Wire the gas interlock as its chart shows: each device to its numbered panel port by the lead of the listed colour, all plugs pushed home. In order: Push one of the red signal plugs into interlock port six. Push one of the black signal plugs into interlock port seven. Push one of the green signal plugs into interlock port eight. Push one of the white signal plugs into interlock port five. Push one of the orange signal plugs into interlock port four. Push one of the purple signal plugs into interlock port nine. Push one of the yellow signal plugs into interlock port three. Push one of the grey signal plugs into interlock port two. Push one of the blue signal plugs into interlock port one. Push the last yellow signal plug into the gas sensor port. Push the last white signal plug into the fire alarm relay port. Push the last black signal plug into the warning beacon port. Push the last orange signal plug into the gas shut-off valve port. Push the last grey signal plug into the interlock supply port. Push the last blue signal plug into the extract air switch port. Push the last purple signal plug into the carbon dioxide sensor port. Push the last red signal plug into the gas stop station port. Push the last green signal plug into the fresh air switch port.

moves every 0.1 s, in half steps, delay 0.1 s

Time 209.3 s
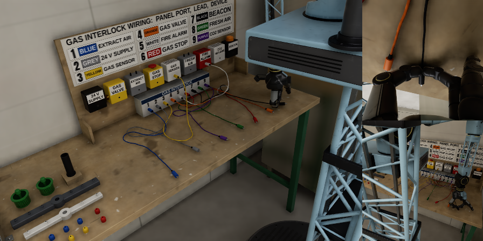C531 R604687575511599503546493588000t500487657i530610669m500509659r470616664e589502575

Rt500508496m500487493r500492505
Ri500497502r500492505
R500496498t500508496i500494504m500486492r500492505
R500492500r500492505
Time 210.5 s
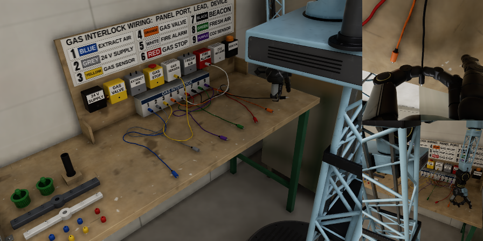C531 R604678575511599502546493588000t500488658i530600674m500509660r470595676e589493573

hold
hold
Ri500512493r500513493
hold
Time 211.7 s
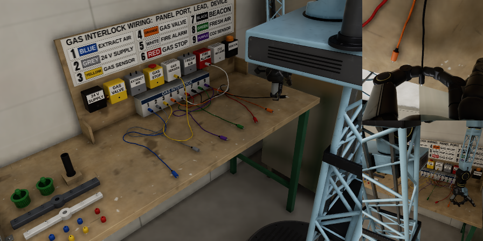C531 R604677575511599502546493588000t500488658i530624657m500509660r470624658e588492573

R498488502500486500500
R497472506500472500500
R496456517500458500500
R493448525500446498500
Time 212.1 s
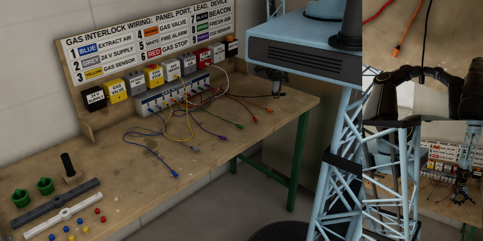C531 R603673576511599504534493594000t500488658i530621660m500509660r470624657e588490572

R490440535498434496500
R487438546498428496500
R487438558496426497500
R486442564494426497500
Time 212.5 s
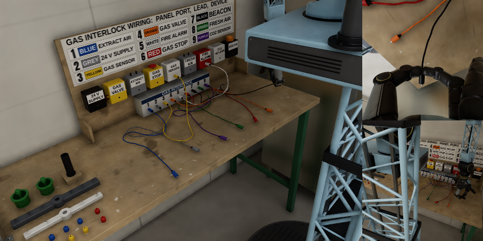C531 R601661584510599508485494599000t500488658i530621660m500509660r470624657e584478568

R484444570492426499500
R483448575492426501500
R484454581492426503500
R482460583493426505500
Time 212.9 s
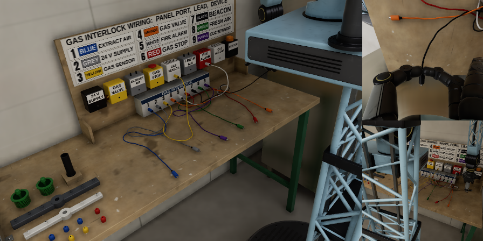C531 R597649599506600507435499576000t500488658i530621660m500509660r470624657e589469564

R480466587493428507500e595504502
R478470587493428509500e603518505
R478478587495428513500e610536509
R480484585498428514500e612550508
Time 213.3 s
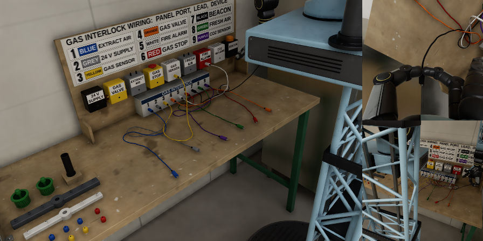C531 R592642617499600503405498531000t500488658i530621660m500509660r470624657e607469564

R478492583498428516500e602568512
R476498582500426516500e586580514
R477506575502426514500e569592518
R478514571501428512500e549596518
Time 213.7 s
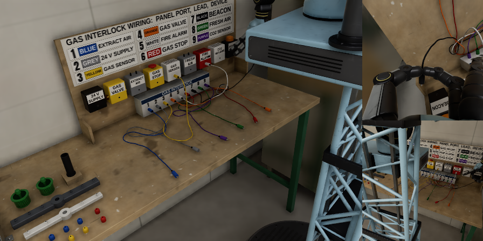C531 R587641637488599497405488470000t500488658i530621660m500509660r470624657e630487567

R477520563501432512500
R477526555501438510500
R475534543503456506500
R474536535502476502500
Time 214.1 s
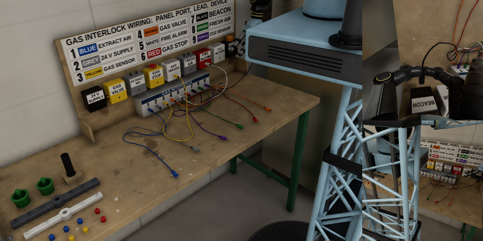C531 R583645648484598491426482435000t500488658i530621660m500509660r470624657e633503571

R477528525
R484520516502498500500
R489512507
R491508505
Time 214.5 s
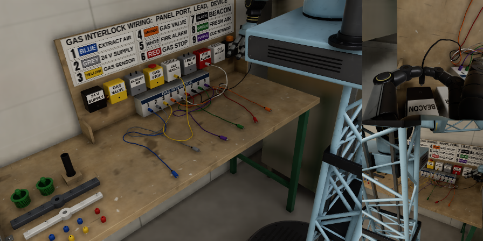C531 R579651652484598491431482430000t500488658i530621660m500509660r470624657e628513574

R493504505
R496504502
R498502500
hold
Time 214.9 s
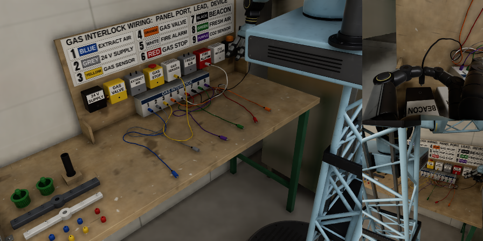C531 R577652653484598491431483430000t500488658i530621660m500509660r470624657e627515574

hold
hold
hold
hold
R495500507
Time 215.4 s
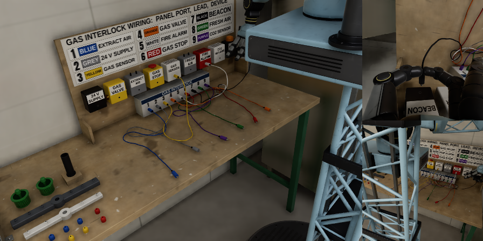C531 R577652653484598491431483430000t500488658i530621660m500509660r470624657e627515574

R488500516
R480502521
R479504523
R480504521
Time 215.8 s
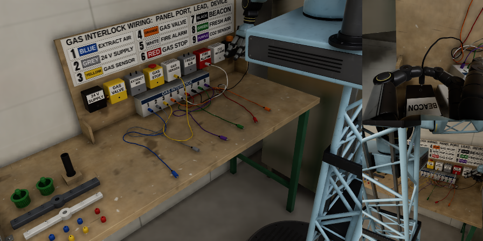C531 R575652656484598491431483430000t500488658i530621660m500509660r470624657e624517575

R484504518
R487506512
R493506507
R493504505
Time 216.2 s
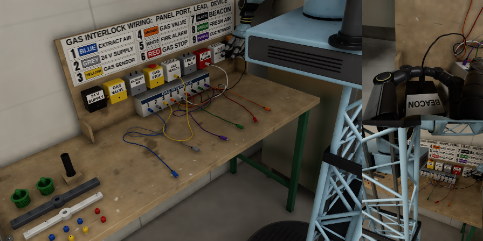C531 R572653660484598491431482430000t500488658i530621660m500509660r470624657e619522576

R495502505
R494500503
R496498502
hold
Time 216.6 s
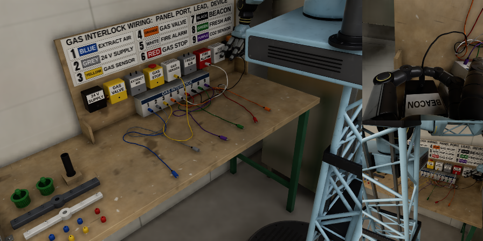C531 R571654661484598491431483430000t500488658i530621660m500509660r470624657e618523576

hold
hold
hold
R496500502
R494496501
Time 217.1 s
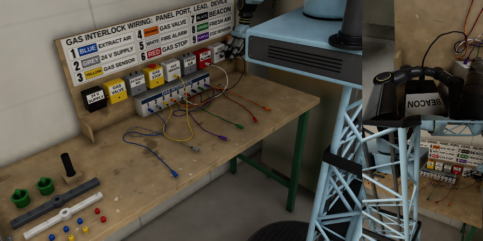C531 R570654661484598491431483430000t500488658i530621660m500509660r470624657e618523576

R494488501
R494484501
R492484501
R492488503i500505496r500503497
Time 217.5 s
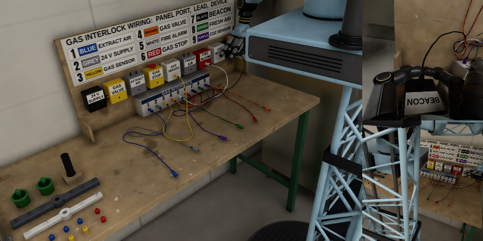C531 R570653660484598491431483430000t500487658i530621660m500509660r470624657e618522576

R493492507
R491494511r500503497
R488496514i500503497r500503497
R486494514
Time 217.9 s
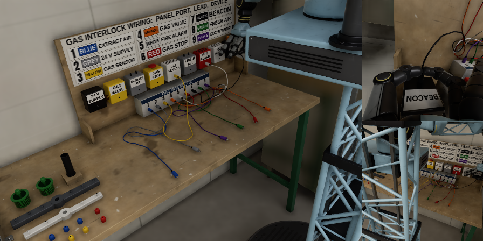C531 R569652661484598491431483430000t500487659i530625657m500509660r470625657e617521576

R487494512
R489494511502500502500
hold
hold
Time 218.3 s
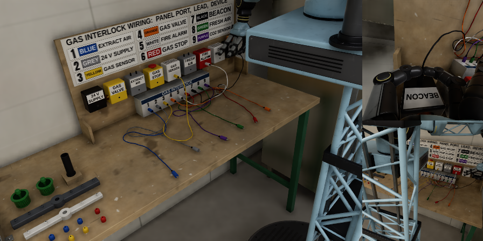C531 R569651662484598491431482430000t500487659i530626655m500509660r470626656e616523576

R497496504
R502496498
hold
R502496498
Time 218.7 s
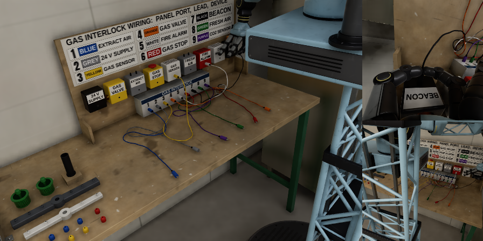C531 R569651661484598491431483430000t500487659i530626655m500509660r470626656e617521576

R502498500
R502498500
Rt500500499i500498502m500502500r500499500
Rt500496499m500506500
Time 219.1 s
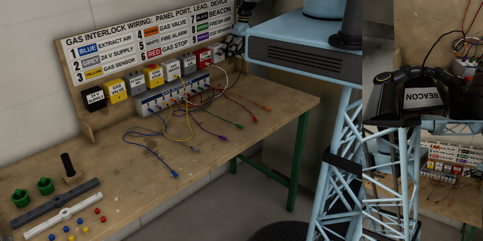C531 R569651661484598491431483430000t500487659i530626655m500509660r470626656e617521576

Rt500492499m500510499r500500499
Rt500492499r500504496
Rt500496500m500504500r500505496
hold
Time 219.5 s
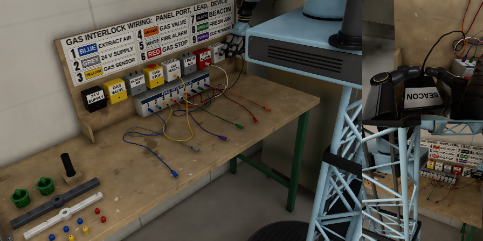C531 R569651661484598491431483430012t500481658i530625657m500517660r470621661e618521576

R498500498t500501500
Rm500499500r500501499
hold
R500498500
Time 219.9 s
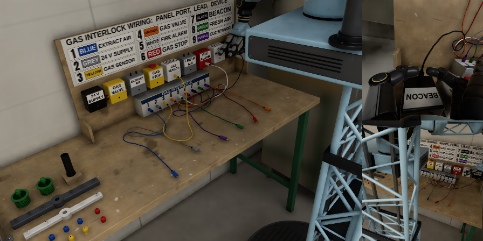C531 R569651661484598491431483430014t500480658i530625657m500518660r470625657e617521576

R502496498
R509482489
R515468476500502500500
R521456457500510500500
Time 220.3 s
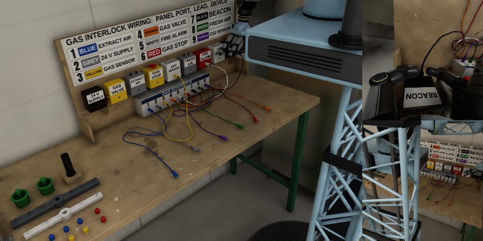C531 R569650660484598491431483430013t500481658i530625657m500517660r470625657e619519576

R523454441500524500500e552410478
R522462433500546500500e543400473
R520472429500566498500e523396471
R515482426502576498500e497396474
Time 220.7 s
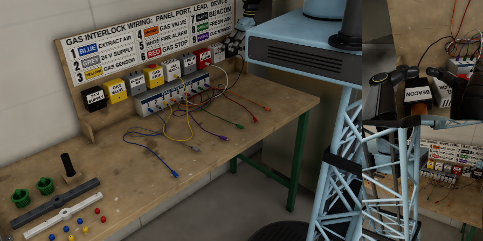C531 R574641649483598496419483444013t500481658i530625657m500517660r470625657e627501572

R515490422502576498500e477400475
R516498415500576498500e453410478
R516504413500576498500e433418480
R513508412500576498500e415430482
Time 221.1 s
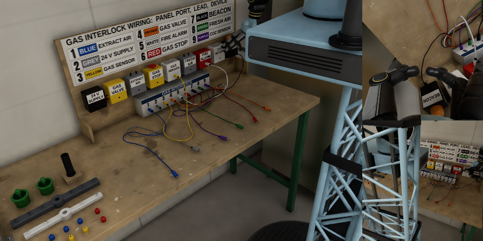C531 R577639633485599506401485496013t500481658i530625657m500517660r470625657e623479566

R511512410500576498500
R509518410498576496500
R509522410498576496500
R507528412498576496500
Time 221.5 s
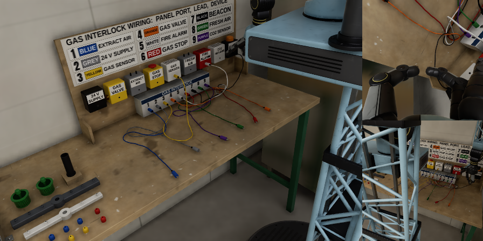C531 R581642615491599513415486550013t500481658i530625657m500517660r470625657e604467563

R507530410498576496500
R508532414498576496500
R508536416496574497500
R506538421496574497500
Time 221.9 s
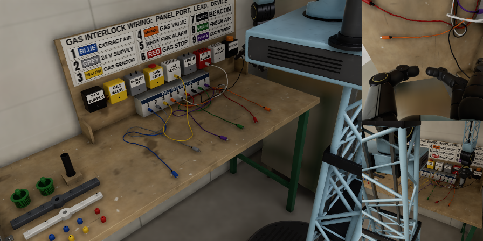C531 R583648596500599514455487589013t500481658i530625657m500517660r470625657e584466562

R507538425496576497500
R508538431496576497500
R508538435496576498500
R509536444496576498500
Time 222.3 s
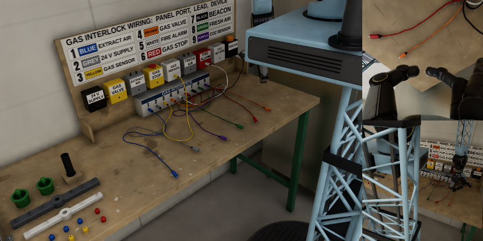C531 R585656580508599509510490599013t500481658i530625657m500517660r470625657e573472563

R510534450496574500500
R510530463498568500500
R511526471498560500500
R506520483498548500500
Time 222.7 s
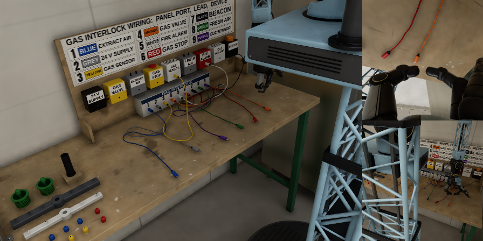C531 R588663569511599501560492580013t500481658i530625657m500517660r470625657e573478566

R505514489498534500500
R503506494498518500500
hold
R500500500
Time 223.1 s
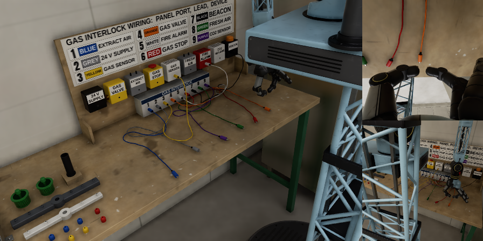C531 R589666566511599497579493561013t500481658i530625657m500517660r470625657e574481567

hold
R500502500
R498514502
R497530504502502500500
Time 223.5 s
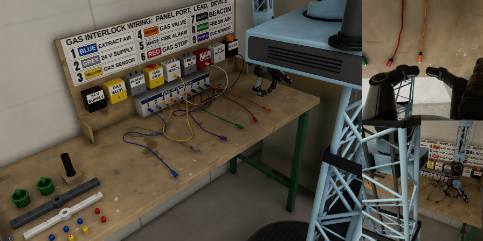C531 R589666566511599497579493561013t500481658i530625657m500517660r470625657e574481567

R493548507502504500500
R493562507500504500500
R495566505500504500500
R497560504502504500500
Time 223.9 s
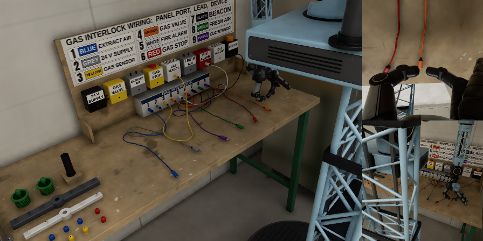C531 R588676568511599497580493559013t500481658i530625657m500517660r470625657e574491570

R498546502502504502500
R500532500
R500518500
R498508500
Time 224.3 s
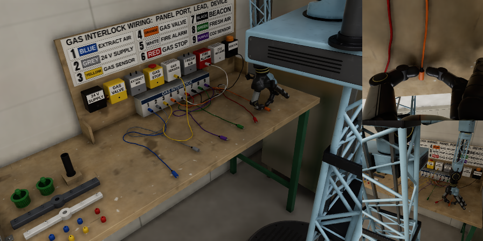C531 R587686568511599497582493557013t500481658i530625657m500517660r470625657e576501573

hold
hold
hold
R500500500
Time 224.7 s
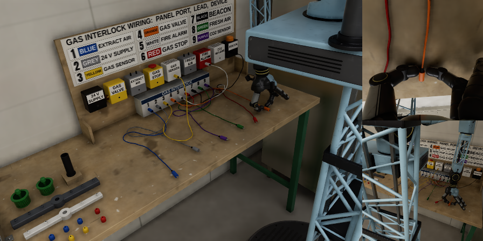C531 R587687568510599497582493557013t500481658i530625657m500517660r470625657e577502574

hold
hold
Rt500503500m500497500
Rt500504500m500495500
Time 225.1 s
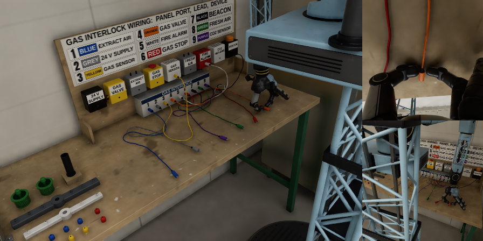C531 R587687568510599497582493557013t500481658i530625657m500517660r470625657e577502574

Rt500504500
Rt500499500m500499500
Rt500502498i500498502m500494497r500498502
Rt500506496i500494505m500488493r500494505
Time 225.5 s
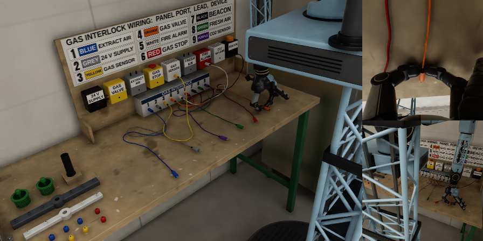C531 R587687568510599497582493557008t500483658i530625657m500515660r470625657e577502574

Rt500511493i500493506m500483489r500493506
Rt500509495i500492506m500488493r500492506
Rt500505498i500492506m500494497r500492506
Rt500504499i500492506m500495498r500492506
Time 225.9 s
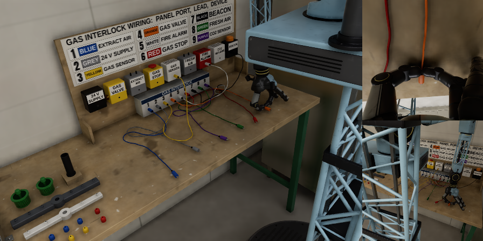C531 R587687568510599497582493557000t500486656i530617664m500509657r470617663e577502574

R500496500i500492505m500494498r500492505
R500490500t500505499i500492505r500492505
R500484500t500505498i500492505m500492496r500492505
R500474500i500492505m500493496r500492505
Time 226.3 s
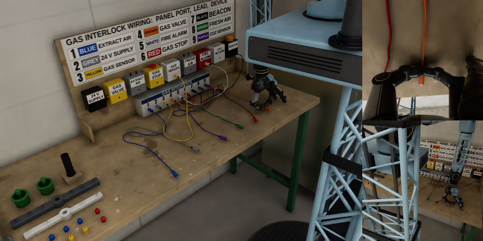C531 R587686568510599497582493557000t500487656i530607670m500509659r470607670e577501573

R500468500t500505498i500492505r500492505
R500466498i500494503m500492496
R500472498
R500478500
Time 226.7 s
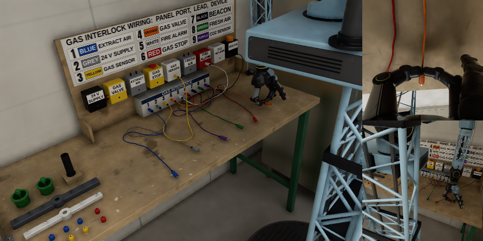C531 R587679568510599498582493557000t500487657i530599675m500509659r470599675e576495572

R500488500i500498501
hold
hold
hold
Ri500512493r500510494
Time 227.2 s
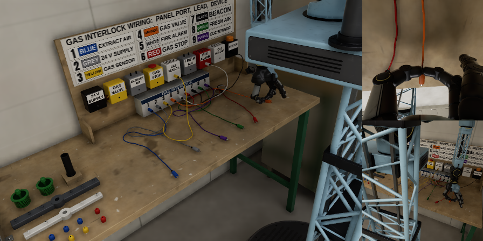C531 R587677568510599497582493557000t500487657i530596676m500509659r470598675e575492571

Rr500512493
Ri500512493r500512493
Ri500512492r500512492
Ri500512492r500510493
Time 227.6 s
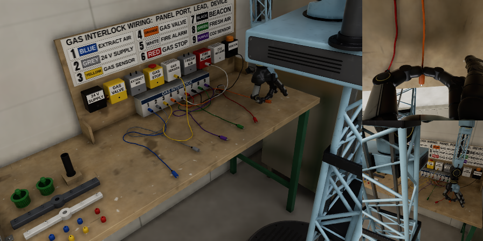C531 R587677568510599497582493557000t500487657i530608669m500509659r470611668e575492571

Ri500511491
Ri500511491r500505496
Ri500508493r500504496
hold
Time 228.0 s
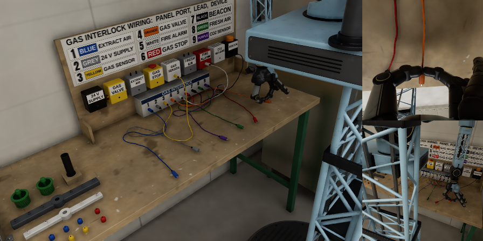C531 R587677568510599497582493557000t500487657i530622659m500509659r470619662e575492571

hold
R496476498500490500500
R488452497500476498500
R475428493502460498500
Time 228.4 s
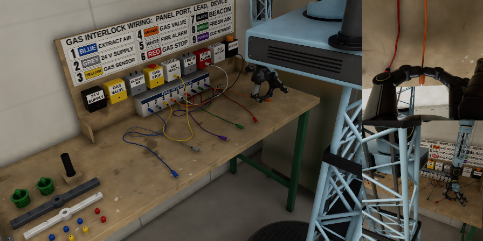C531 R587674568510599498579493561000t500487657i530626656m500509659r470616664e575491570

R462412488502448500500
R448400484502438500500
R433398478500432498500
R414406474500428498500
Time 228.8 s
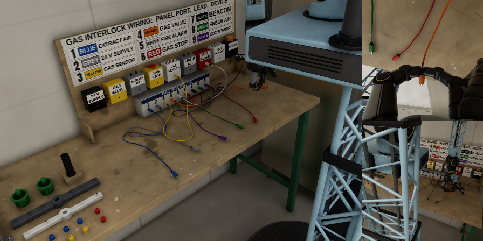C531 R578655566510599504549491587000t500487657i530626656m500509659r470616664e566473562

R404414471502428498500
R397426468502430500500
R393434467502430500500
R387446467500432500500
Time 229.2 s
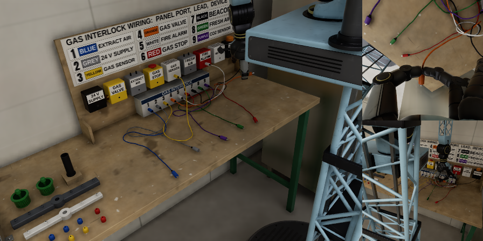C531 R554636559506599512492489599000t500487657i530626656m500509659r470616664e546452539

R383454466500432500500
R379464468500434502500
R377470467500436502500
R375478467500436502500
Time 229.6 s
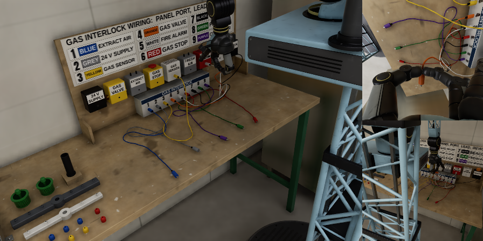C531 R532628553501599514451489586000t500487657i530626656m500509659r470616664e536446527

R375484467500436502500
R376490471500436502500
R376496471500436504500
R374502471500434504500
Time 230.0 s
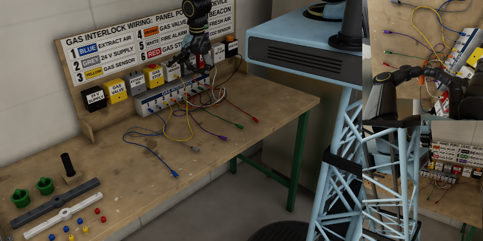C531 R505625546494599512417488554000t500487657i530626656m500509659r470616664e527444515

R374508473500434504500
R374516475498432504500
R377524479498432504500
R379530485498430504500
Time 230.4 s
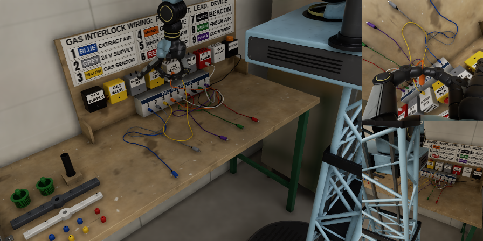C531 R478628540487599507401486508000t500487657i530626656m500509659r470616664e521449514

R381536486498428504500e482566547
R388542490498428504500e487576558
R397548495497430504500e492588567
R412552503496434502500e497596571
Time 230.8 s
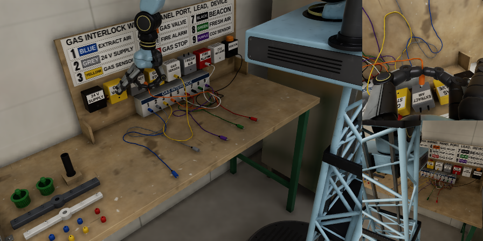C531 R453636536484599499411485456000t500487657i530626656m500509659r470616664e516462523

R424554507496444502500
R441554509498466504500
R455548510
R469534508
